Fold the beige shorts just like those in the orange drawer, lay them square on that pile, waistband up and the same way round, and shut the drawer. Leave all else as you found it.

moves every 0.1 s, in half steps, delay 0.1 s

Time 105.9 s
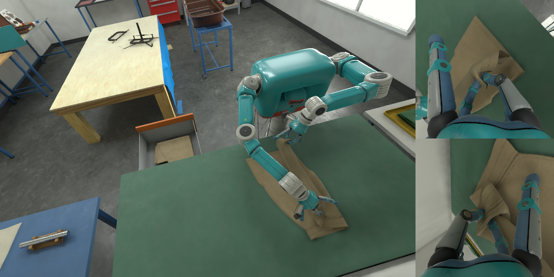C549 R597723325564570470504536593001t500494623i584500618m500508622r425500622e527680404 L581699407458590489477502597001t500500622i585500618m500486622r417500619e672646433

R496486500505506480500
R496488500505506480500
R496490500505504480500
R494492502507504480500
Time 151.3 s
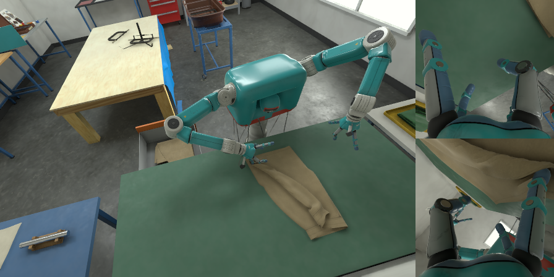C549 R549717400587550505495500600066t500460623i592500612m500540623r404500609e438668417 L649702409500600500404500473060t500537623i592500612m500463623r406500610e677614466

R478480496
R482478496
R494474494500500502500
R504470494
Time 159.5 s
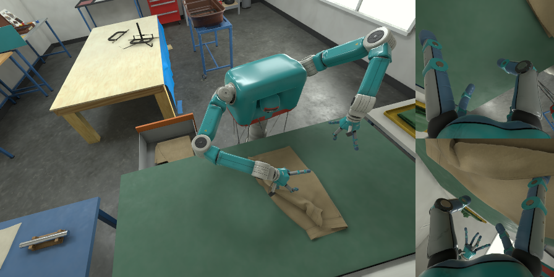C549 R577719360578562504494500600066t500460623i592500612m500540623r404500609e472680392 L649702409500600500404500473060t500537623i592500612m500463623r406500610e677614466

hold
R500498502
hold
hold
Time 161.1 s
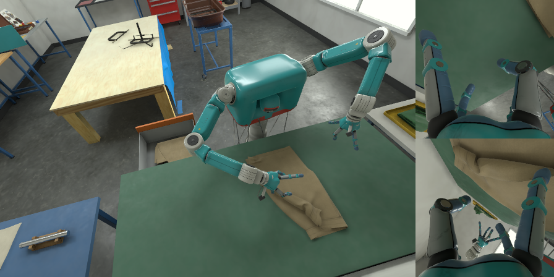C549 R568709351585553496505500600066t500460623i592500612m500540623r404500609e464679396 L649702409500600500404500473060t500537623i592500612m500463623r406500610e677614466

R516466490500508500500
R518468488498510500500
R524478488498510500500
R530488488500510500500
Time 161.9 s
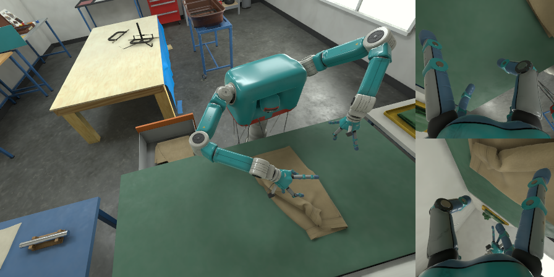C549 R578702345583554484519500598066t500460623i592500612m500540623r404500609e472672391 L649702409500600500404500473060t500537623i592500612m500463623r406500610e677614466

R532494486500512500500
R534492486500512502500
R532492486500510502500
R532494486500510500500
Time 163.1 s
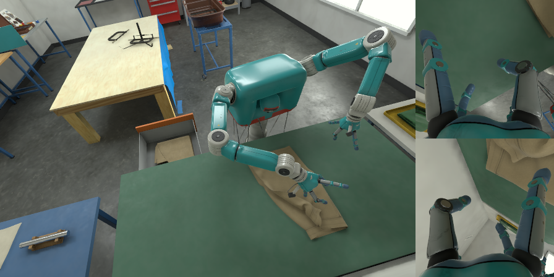C549 R600699335576555466541499591066t500460623i592500612m500540623r404500609e494666385 L649702409500600500404500473060t500537623i592500612m500463623r406500610e677614466

R520494492
hold
hold
hold
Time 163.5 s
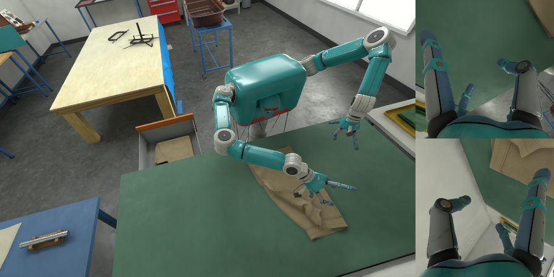C549 R604699333574556463545500589066t500460623i592500612m500540623r404500609e500665385 L649702409500600500404500473060t500537623i592500612m500463623r406500610e677614466

hold
R516516504500504502500
R532534506502508502500
R542542509502510502500
R540542509500510504500
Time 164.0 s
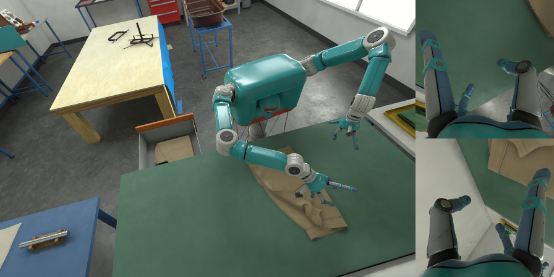C549 R607703333573557461547500588066t500460623i592500612m500540623r404500609e503667385 L649702409500600500404500473060t500537623i592500612m500463623r406500610e677614466

R536542508500508504500
R530544506502506502500
R518550500
R506550496
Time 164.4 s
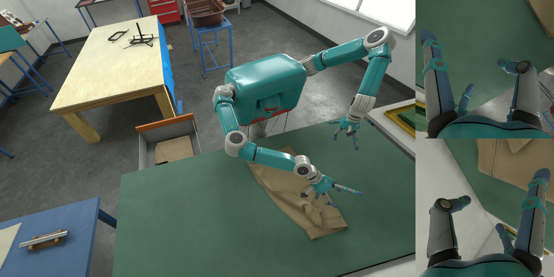C549 R615713334569559457553500585066t500460623i592500612m500540623r404500609e513672386 L649702409500600500404500473060t500537623i592500612m500463623r406500610e677614466

R500532498
R500508500
hold
hold
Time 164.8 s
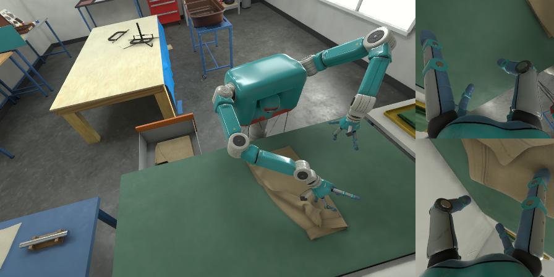C549 R616720334569559457553500585066t500460623i592500612m500540623r404500609e515676387 L649702409500600500404500473060t500537623i592500612m500463623r406500610e677614466

hold
R490496492498502500500e496494498
R482496484498502498500
R476494480498502498500
R476494478498502498500
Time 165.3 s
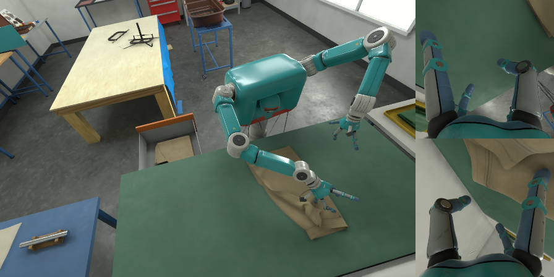C549 R615720332569558456554500584066t500460623i592500612m500540623r404500609e514676387 L649702409500600500404500473060t500537623i592500612m500463623r406500610e677614466

R478494478
R478496480498502498500
R476494480496502496500
R476492482496502496500
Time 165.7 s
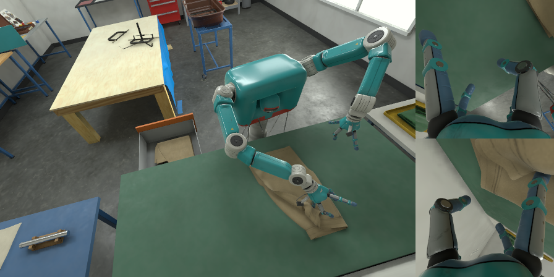C549 R610719327569557455555500584066t500460623i592500612m500540623r404500609e511676386 L649702409500600500404500473060t500537623i592500612m500463623r406500610e677614466

R478492482496502494500
R478492482496502494500
R476492482496502494500
R476490482496502496500
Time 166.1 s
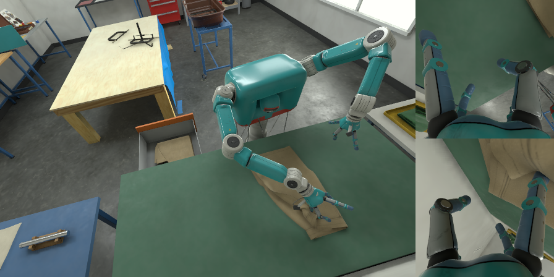C549 R605718322570553452556500583066t500460623i592500612m500540623r404500609e508677386 L649702409500600500404500473060t500537623i592500612m500463623r406500610e677614466

R478490482496502496500
R476490480496502494500
R476492482496502494500
R476492482496502494500
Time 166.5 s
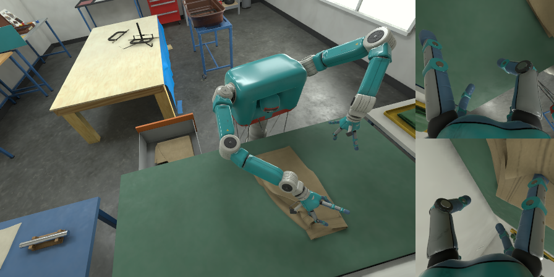C549 R601717318572549450557500582066t500460623i592500612m500540623r404500609e504677386 L649702409500600500404500473060t500537623i592500612m500463623r406500610e677614466

R478492482496502494500e488496500
R476494482496502496500
R478492482496502496500
R476494482496502494500
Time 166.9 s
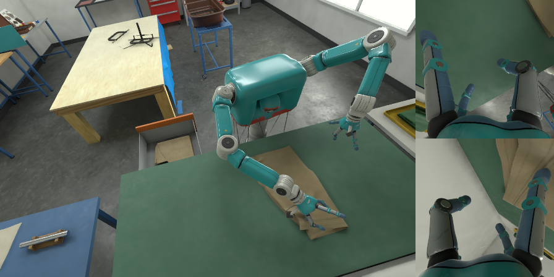C549 R596716313573544448558500581066t500460623i592500612m500540623r404500609e502677386 L649702409500600500404500473060t500537623i592500612m500463623r406500610e677614466

R476494480496502494500
R476494480496502496500
R478492482496502496500
R478492482496502496500
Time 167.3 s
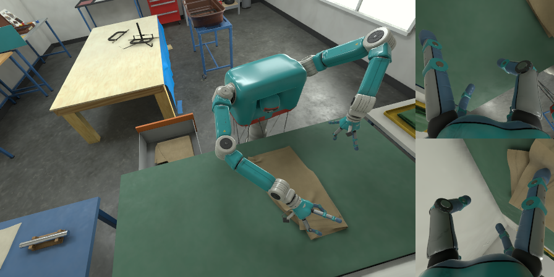C549 R591715309573540445560500580066t500460623i592500612m500540623r404500609e500678386 L649702409500600500404500473060t500537623i592500612m500463623r406500610e677614466

R486496490498502496500
hold
hold
hold
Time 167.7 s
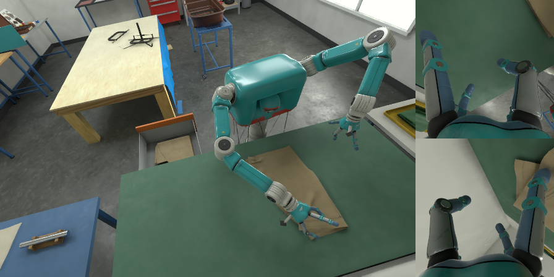C549 R588715306574538444561500580066t500460623i592500612m500540623r404500609e499680386 L649702409500600500404500473060t500537623i592500612m500463623r406500610e677614466

hold
hold
R500494504
hold
hold
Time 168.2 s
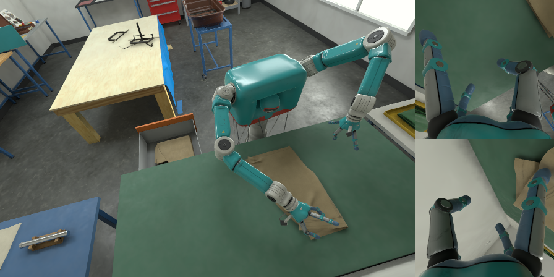C549 R588714306574538444561500580066t500460623i592500612m500540623r404500609e499680386 L649702409500600500404500473060t500537623i592500612m500463623r406500610e677614466

hold
R500502498498504500500
R500506494496506498500
R504504490496506496500
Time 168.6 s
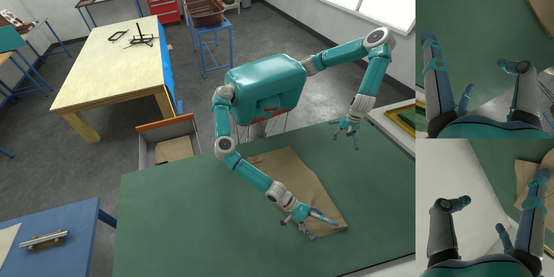C549 R588715306573537442562501578066t500460623i592500612m500540623r404500609e499679386 L649702409500600500404500473060t500537623i592500612m500463623r406500610e677614466

R504502486496506496500e518520504
R504496484496506496500
R506496484498504496500
R506496484496504498500
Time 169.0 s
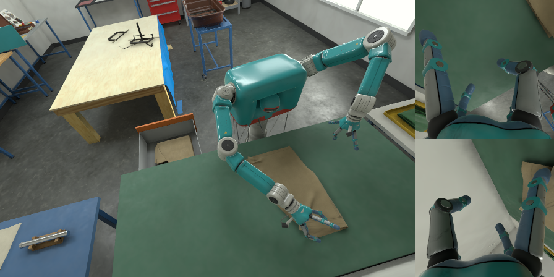C549 R589716302571533438565501576066t500460623i592500612m500540623r404500609e502682387 L649702409500600500404500473060t500537623i592500612m500463623r406500610e677614466

R506496486496504498500
R502490490
R502484494
R500480498500500498500
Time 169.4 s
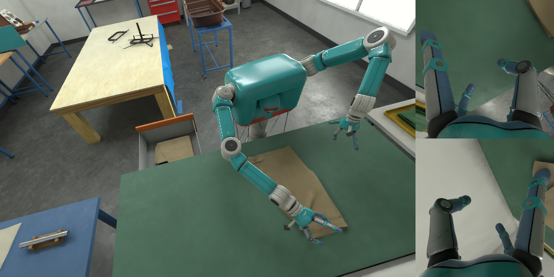C549 R590715299571531436567501574066t500460623i592500612m500540623r404500609e506683387 L649702409500600500404500473060t500537623i592500612m500463623r406500610e677614466

R500478500
hold
hold
hold
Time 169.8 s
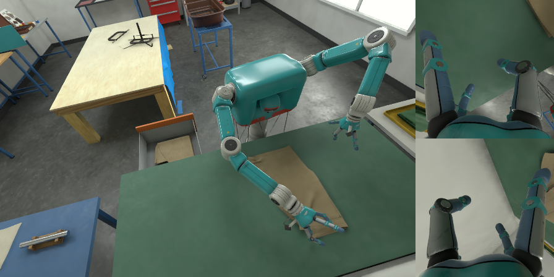C549 R591712299571531436567500575066t500460623i592500612m500540623r404500609e506682387 L649702409500600500404500473060t500537623i592500612m500463623r406500610e677614466

R490464512504496504500e476458490
R480436522508494508500e452432487
R474434528508490514500e450438491
R476456534508488518500e456460497
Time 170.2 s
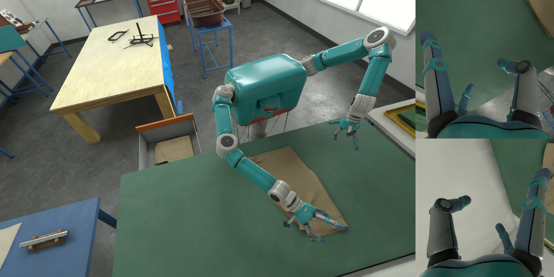C549 R588704302571536440564500576066t500460623i592500612m500540623r404500609e501674385 L649702409500600500404500473060t500537623i592500612m500463623r406500610e677614466

R476472534508484522500e464470500
R474488536508482524500
R473494540508480526500
R473496540506480528500
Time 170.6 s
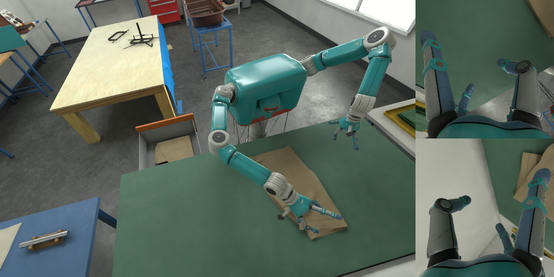C549 R582700309570551450554506584066t500460623i592500612m500540623r404500609e493667385 L649702409500600500404500473060t500537623i592500612m500463623r406500610e677614465

R474496538506482528500
R474498538508482528500
R474496536508480528500
R476496536508480528500
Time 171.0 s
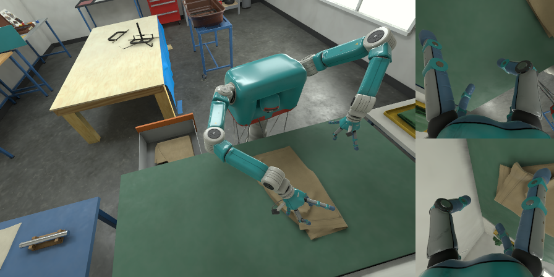C549 R576701317564567463540512591066t500460623i592500612m500540623r404500609e489662386 L649702409500600500404500473060t500537623i592500612m500463623r406500610e677614465

R474496538508482528500
R474496538508482528500
R474498538508482528500
R476498538506482528500
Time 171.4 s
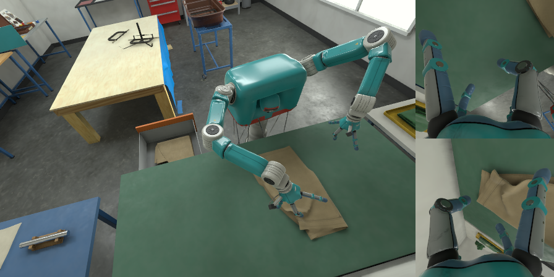C549 R570701325553581475524514596066t500460623i592500612m500540623r404500609e488657386 L649702409500600500404500473060t500537623i592500612m500463623r406500610e677614465

R476498538506482528500
R476496536508482528500
R476496538508480528500
R476498538508480528500
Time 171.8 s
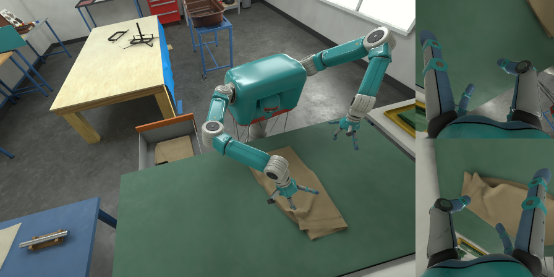C549 R565701333538591485508513599066t500460623i592500612m500540623r404500609e488653386 L649702409500600500404500473060t500537623i592500612m500463623r406500610e677614465

R474498538508482528500
R476496538508482528500
R476498538506482528500
R476498538506482528500
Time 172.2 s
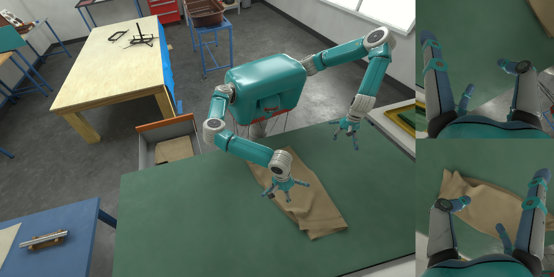C549 R559702341519598494492508599066t500460623i592500612m500540623r404500609e490649387 L649702409500600500404500473060t500537623i592500612m500463623r406500610e677614465

R476498538508482528500
R478498536508482526500
R486498522504488516500
hold
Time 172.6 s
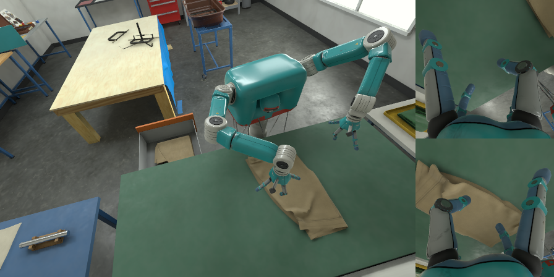C549 R553702348501600499478501598066t500460623i592500612m500540623r404500609e491646387 L649702409500600500404500473060t500537623i592500612m500463623r406500610e677614465

hold
hold
R502502508 L484502490500484500500t500503500m500497500
R500510512 L470506478500470500500
R498514512500498500500 L462510472500464500500
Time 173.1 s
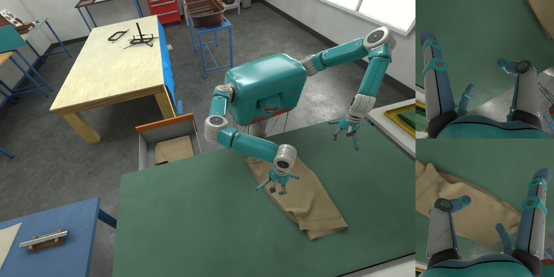C549 R553702349500600499477501597066t500460623i592500612m500540623r404500609e492646387 L648703408500600500405500469061t500537623i592500612m500463623r406500610e676614464

R498512512 L464510472500464500500
R500510514500498500500 L464508474500464500500
R498510514 L464508476498464500500
R498512514500498500500 L464508474498464500500
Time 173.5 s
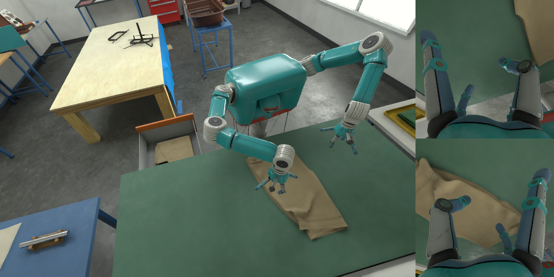C549 R553706351500600499476500597066t500460623i592500612m500540623r404500609e490647387 L640705402500600501417500445065t500540623i592500612m500461623r406500610e668615457

R500512512 L464508474500464500500
R500512512502498500500 L464508474500464500500
R498512512 L464508474500464500500
R498510514500498500500 L464508472498464500500e454510475
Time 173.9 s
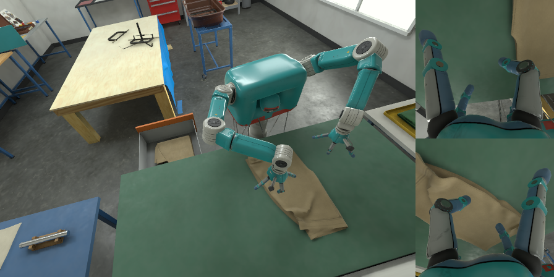C549 R553709353500600500475500597066t500460623i592500612m500540623r404500609e489648387 L633707396500600500434500425065t500540623i592500612m500461623r406500610e660616451

R500510514 L464510474498464500500e454512475
R500512514500498500500 L464508474500464500500e456514477
R500512514 L466508474500464500500
R500516514500498498500 L464514476500464500500
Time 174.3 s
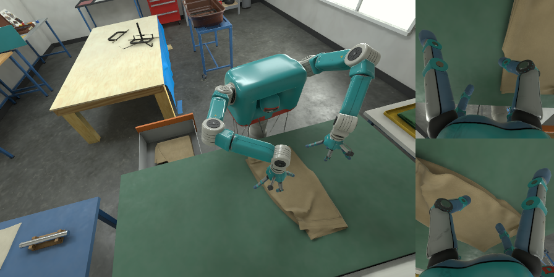C549 R553712356500600500474500596066t500460623i592500612m500540623r404500609e488650387 L625710389500600500457500410065t500540623i592500612m500461623r406500610e651619445

R502518514500496498500e498500500 L464520480500464500500
R502522516e500504500 L466526482500464500500e472528480
R504524518500498500500 L466530484498464500500e474534478
R504528520500498500500 L464532486498464500500e474534480
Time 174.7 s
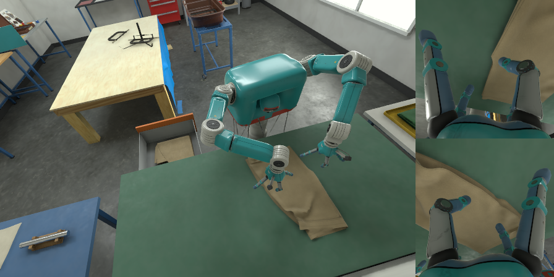C549 R553716359501600500472500596066t500460623i592500612m500540623r404500609e487650387 L618714384500600501483501401065t500540623i592500612m500461623r406500610e643624440

R504526518500496500500 L464530484498464500500e466532482
R506524518 L464530486500464500500
R506526518500496500500 L466532486500464500500
R504526518 L466530484500464500500e476542484
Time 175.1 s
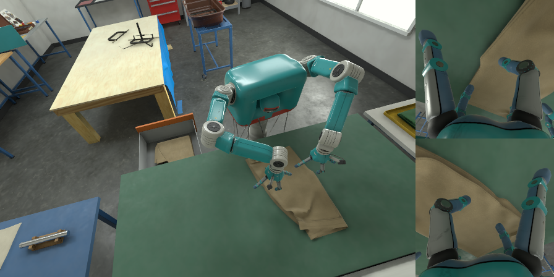C549 R554723363500600500470500595066t500460623i592500612m500540623r404500609e487654387 L611722380500600500510500400065t500540623i592500612m500461623r406500610e636631436

R504524518500498500500 L468528486500466500500
R504512510 L480516492498478500500
L492504498
R498498502
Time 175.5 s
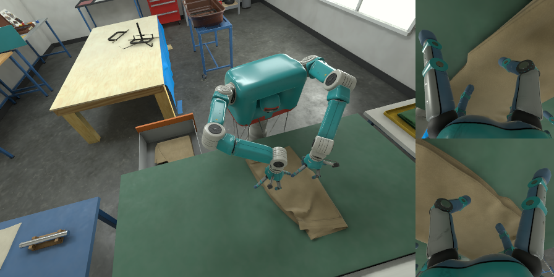C549 R555728365500600500468500595066t500460623i592500612m500540623r404500609e488656386 L605728377500600500532500405065t500540623i592500612m500461623r406500610e631639434

hold
hold
R500496502
R500506500 L500508500
R500526498 L500528498
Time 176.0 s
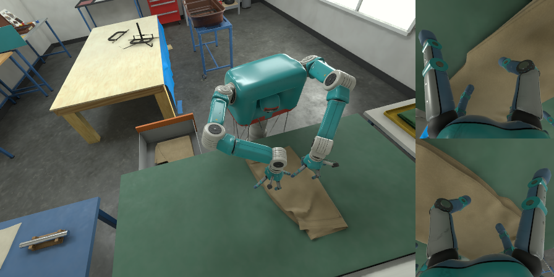C549 R555728365500600500468500595066t500460623i592500612m500540623r404500609e488656386 L605728377500600500532500405065t500540623i592500612m500461623r406500610e631639434

R498542496 L500542496
R500544494 L500542496
R500532496 L500532498
R500516498 L500516500500500500500
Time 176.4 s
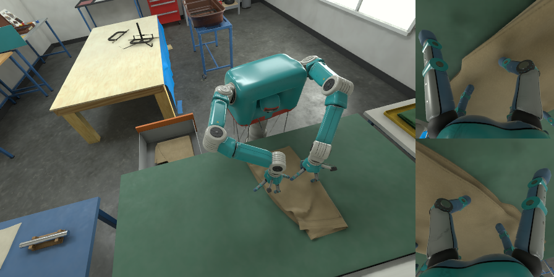C549 R555736364500600501468499595066t500460623i592500612m500540623r404500609e489660386 L605736376500600500532500405065t500540623i592500612m500461623r406500610e630645432

R500508502 L500508502
R500508502 L500508502
R500510502m500500501
hold
